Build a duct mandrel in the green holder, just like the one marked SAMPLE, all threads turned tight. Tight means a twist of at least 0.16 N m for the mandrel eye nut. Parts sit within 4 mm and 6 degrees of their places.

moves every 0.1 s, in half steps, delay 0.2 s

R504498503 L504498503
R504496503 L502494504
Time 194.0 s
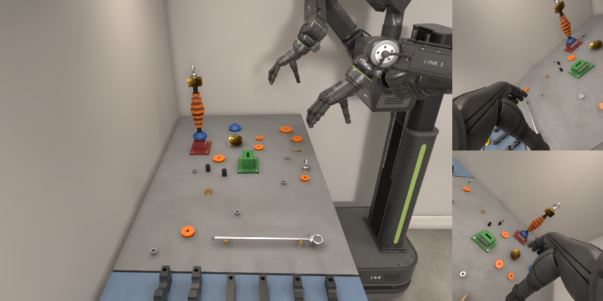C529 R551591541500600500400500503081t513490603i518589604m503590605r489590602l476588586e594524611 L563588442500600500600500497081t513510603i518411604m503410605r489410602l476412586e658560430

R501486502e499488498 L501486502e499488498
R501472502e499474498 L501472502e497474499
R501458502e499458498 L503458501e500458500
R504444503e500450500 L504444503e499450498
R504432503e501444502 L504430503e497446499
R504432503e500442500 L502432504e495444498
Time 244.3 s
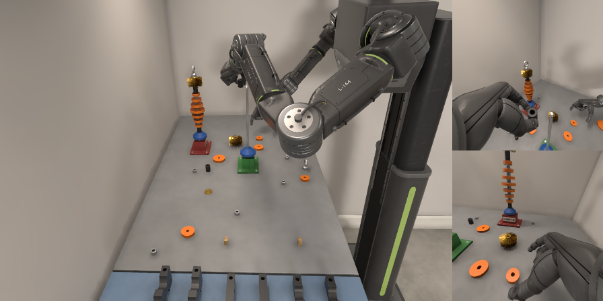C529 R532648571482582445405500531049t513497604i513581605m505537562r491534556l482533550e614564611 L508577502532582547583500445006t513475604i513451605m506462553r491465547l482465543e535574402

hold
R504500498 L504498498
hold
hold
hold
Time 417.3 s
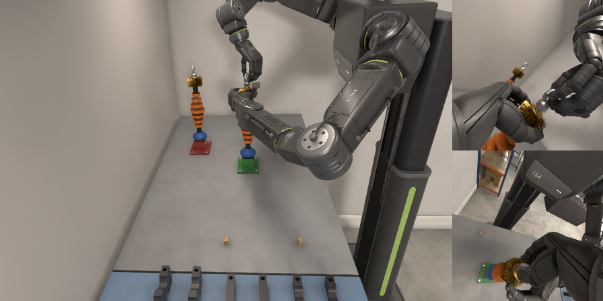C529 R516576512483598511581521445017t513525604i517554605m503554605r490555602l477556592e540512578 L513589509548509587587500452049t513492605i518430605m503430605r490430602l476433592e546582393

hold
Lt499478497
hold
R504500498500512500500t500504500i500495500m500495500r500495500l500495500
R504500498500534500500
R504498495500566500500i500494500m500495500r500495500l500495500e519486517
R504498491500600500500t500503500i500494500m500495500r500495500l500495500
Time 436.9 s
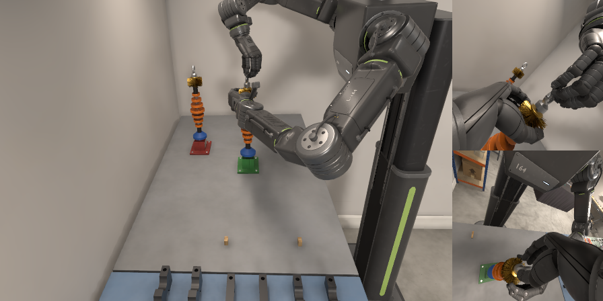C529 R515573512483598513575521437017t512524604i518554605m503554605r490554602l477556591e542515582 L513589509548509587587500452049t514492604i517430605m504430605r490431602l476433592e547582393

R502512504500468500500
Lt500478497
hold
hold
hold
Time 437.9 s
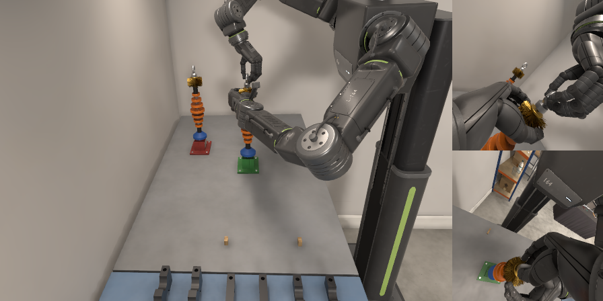C529 R515577512481598510586521454013t512526604i518552605m503551605r490551602l476552592e539509575 L513589509548509587587500451049t513492605i517430605m504430605r490431602l476433592e546582393

R504498486498656501500t501500500i500496500m500495500l500495500e542480543
R499498487498660501500i500496501m500500499r500500499l501495500e542464527
R497498486498660501500i500496500m500501499e536468519
R494498485496660500500i500495500e531456499
R492498486496660502500t501510498i500497498m500496499l500498500e527436469
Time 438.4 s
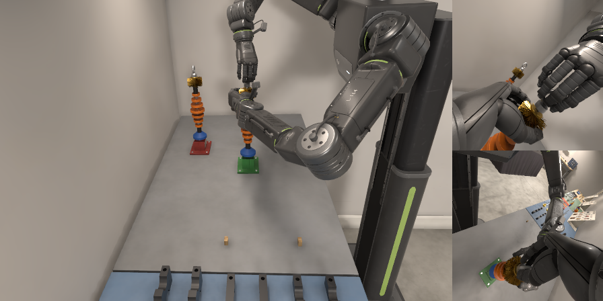C529 R516577510496597523518523404011t512524605i518547606m503548606r489551602l476546592e547504582 L513589509548509587587500452049t512492605i517430605m504430606r490430602l476433592e546582394

R490498490496660502500t502517495i499494497m500494498r500498499e512448464
R489498492497660504500t503522492i499493495m500492497e494472464
R486498496498662505500r500497499e483480452
R484498500498658505500i499491496m501491497e478474435
R486496503501642506500t502516494m501492497r500499500e481470428
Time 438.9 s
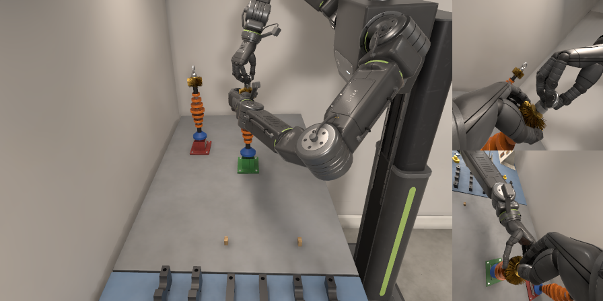C529 R515577508520597512417524449005t512529604i517544604m503548605r489551601l477543592e551495578 L513589509548509587587500451049t512492605i517430605m504430606r490430602l476433592e546582393

R489496504500618504500i500489496e484474433
R495496503502578504500
R499498503502542504500
hold
hold
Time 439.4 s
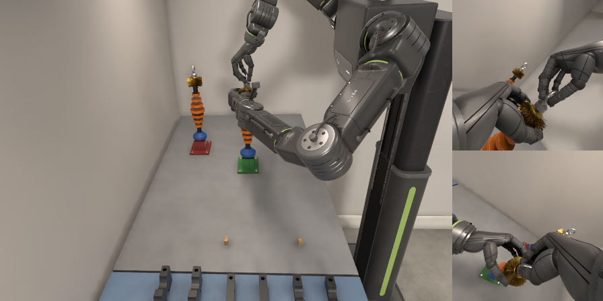C529 R512577507521598493406522527003t512529604i518543605m504547606r489549601l477542592e548491567 L513589508548508587587500452049t512492605i517430605m504430606r490430602l476433592e546582393

R501498502500502500500
hold
Rt502513496i498493497m500495498
Rt501504499i499498499m500499499
Rt500499500i500501500m500501500r500501500l500501500
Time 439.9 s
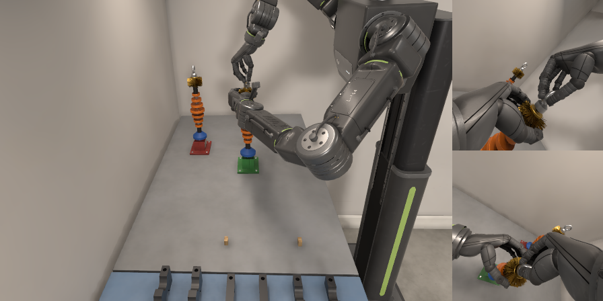C529 R512577508520598493407521531003t511529604i519543605m504546605r489549601l477542592e547490565 L513589509548509587587500452049t512492605i517430605m504430606r490430602l476433592e546582394

R503496501502496499500t500499500i501501500m500502500r500502500l500502500
R504492500502486499500t500499500i501502500m500503501r500503500l500503500
R506484499500466500500t500498500i501502500m500504501r500503500l500503500
R507476496500440500500t501495500i500507500m500507500r500505500l500505500
R511472496500404500500t501496500i499507500r500503501l500511500e521518564
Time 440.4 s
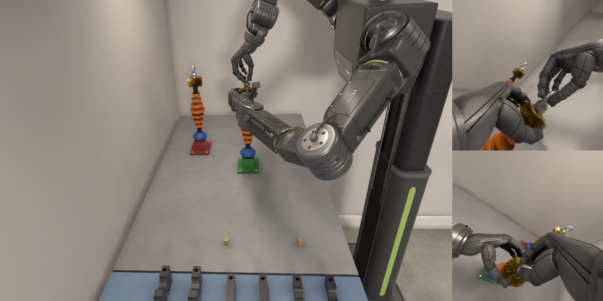C529 R512576508520598494406521527007t511527604i519545605m503548606r489552601l477545592e547490565 L513589509548509587587500452049t512492605i517430605m504430606r490430602l476433592e546582394

R514470497500374500500t501499500i499506500r500501501e523532579
R518478499500354500500t501501500e518552586
R517486502498346501500i499502500e507570583 Lt501478497i500512499m499506499
R516494505497342499500e494584572
R514498508497340499500e482592555
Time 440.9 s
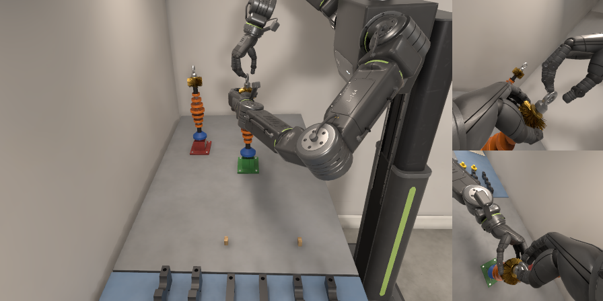C529 R515572507520597511413522457017t512524604i518553605m503554605r489555602l477556592e551494577 L513589509548509587587500452049t512492605i517430606m504430606r490430602l476433592e546582393

R512498509497340499500e474590535
R511498512497338499500e467582514
R509500513496338497500m500499500e458574494
R508502514496338497500e453554473
R502512512496338497500e455514452
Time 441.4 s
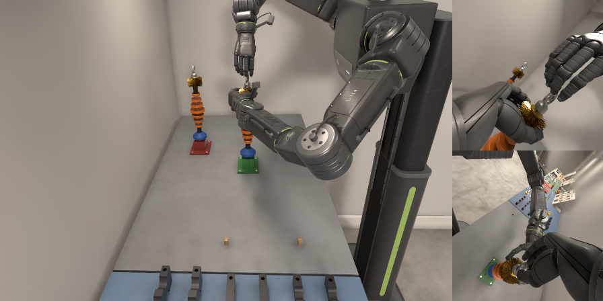C529 R516571510499597523499523403018t512524604i517554605m503555605r489554602l477556592e548510587 L513589509548509587587500452049t513492605i517430606m503430606r490430602l476433592e546582393

R500522512498342496500e460476431
R499528510498366496500e470458428
R499528507501398497500e478458435
R500522504502438499500e487472455
R502512504500468500500
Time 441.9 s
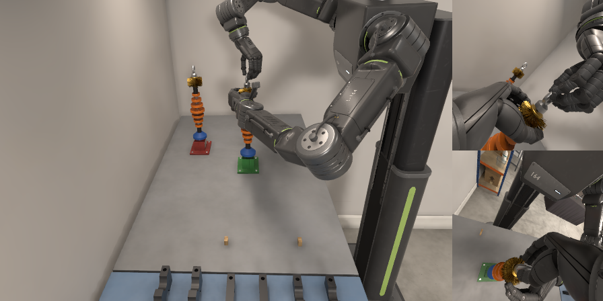C529 R515575512482598510584521450017t512524604i517554605m503554605r489554602l477556592e540513579 L513589509548509587587500452049t513492605i517430606m503430606r490430602l476433592e546582393

hold
R503500501500496500500
hold
hold
R504500498500524500500t500502501i500499501m500497500r500497500l500497500
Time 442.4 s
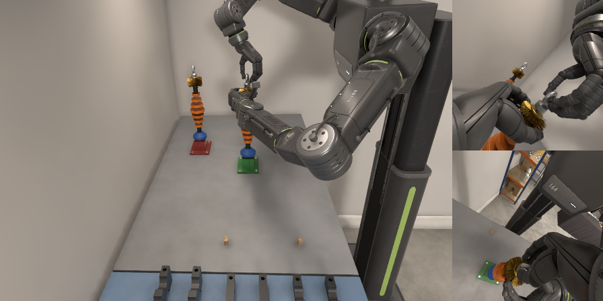C529 R515577512480598506593521468017t512524604i517554605m503554605r489554602l477556592e539510574 L513589509548509587587500452049t513492605i517430606m503430606r490430602l476433592e546582393

R505500497500550500500t500504501i500497501m500495500r500495500l500495500e510494515
R506500494502590499500t500505500i500496500m500495500r500495500l500495500
R509500491503622501500t500507500i500493500m500494500r500494500l500495500
R507498487501646502500t500502500i500494500m500494500r500499500l500495500e539486547
R504498486498656501500t500502499i500494500m500498500l500495500e544478542
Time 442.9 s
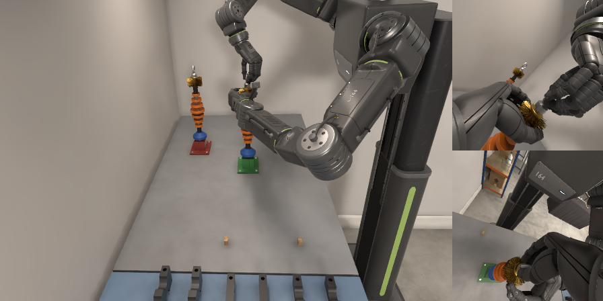C529 R515577512483598513578521442011t512526605i517551606m503549606r489551603l477551592e540509576 L513589509548509587587500451049t513492605i517430606m503430606r490430602l476433592e546582393

R499498485498660501500t501507498m500498499r501497499l500494500e541468530
R497500486496660502500t502515496i500496498m500497498r501497499l500495500e536464517
R494498485496660502500t502521493i500493496m500494497r501496499e530452497
R493498488496660502500t503523491i499490495m500493497r500496498e527434469
R490498490496660502500t502521492e511448462
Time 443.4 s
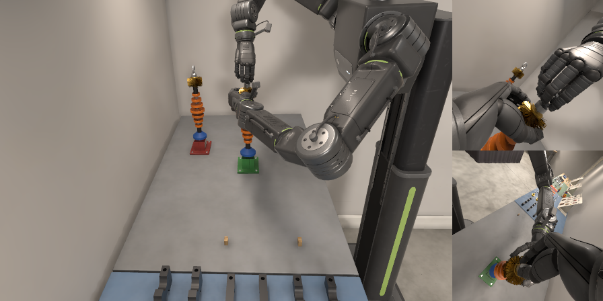C529 R516577510503597523486523404005t512529605i518545605m503547606r490549603l476543592e548503582 L513589509548509587587500451049t513492605i517430606m503430606r490430602l476433592e546582394

R489498492497660504500i499488495m501493497e495472462
R486498496497662504500r500499500e484478450
R484498500498658505500
R486496503501642506500
R490496503501618506500
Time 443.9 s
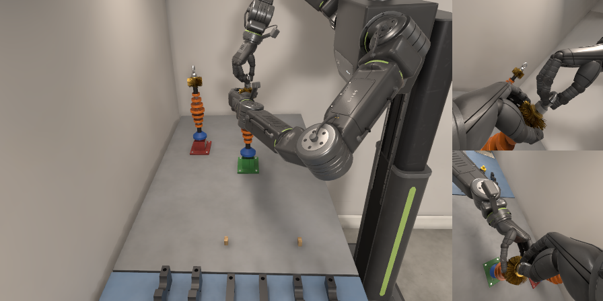C529 R514577508522597507408523469002t512532605i518546605m503547606r489547602l477542592e550495576 L513589509548509587587500451049t513492605i517430606m503430605r490431602l476433592e546582393

R495496503502578504500
hold
Lt499478496m501507498r500504500
R501498502
hold
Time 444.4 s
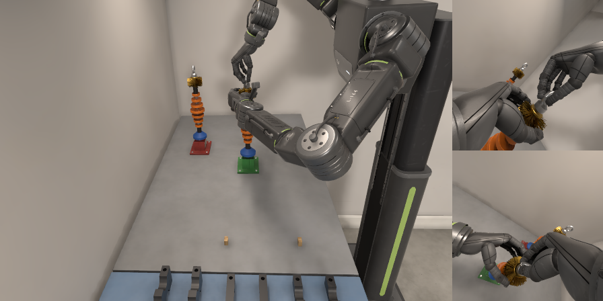C529 R512577508520598493407521530002t512532605i518546605m503546605r489547602l477542592e547490566 L513589508548508587587500452049t513492605i517430606m503430605r490430602l476433592e546582393

hold
R502498499501502502500t502514495i499490496m500495497
Rt501505499i500497499m500498499
R503496501501496502500t500499500i500501500m500501500r500501500l500501500
R504492500500486500500t500499500i500502500m500502500r500502500l500502500e506496506
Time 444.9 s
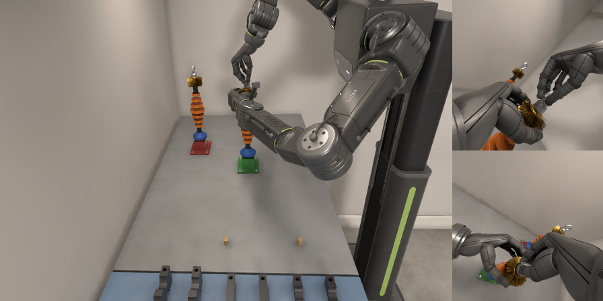C529 R512577508520598493407521531002t512531605i518546605m503546605r489547602l477542592e547490565 L513589509548509587587500452049t512491604i518430606m504430605r490430602l476433592e546582393

R506484499500464500500t500499500i500502500m500503501r500503500l500503500e512498521
R508476498500440500500t500498500i500502500m500504501r500503500l500503500e518504541
R511472496499406498500t501495499i500505500m500506500r500506500l500507500e521518564
R514470497499376498500i500506500m500506500l500510500e522536582
R515478499499356498500l500507500e515554590
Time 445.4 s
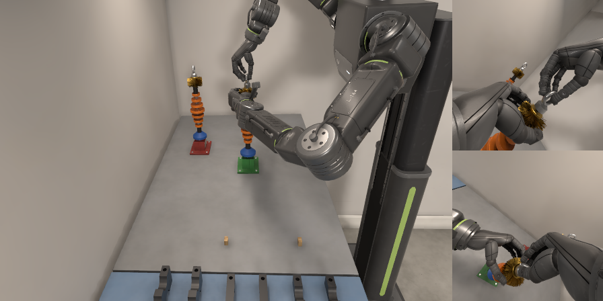C529 R513575507521598498403521511009t512528605i518549606m503549606r489550602l477546592e549490568 L513589509548508587587500451049t512492604i518430606m504430605r490430602l476433592e546582393

R517486502498346501500t500499500i499502500l500506500e506570586 Lt501478497
R515494506496342502500e495584574
R514498508496342502500e485590556
R512498509497342499500e475592537
R511500512497340499500m500499499e465586515
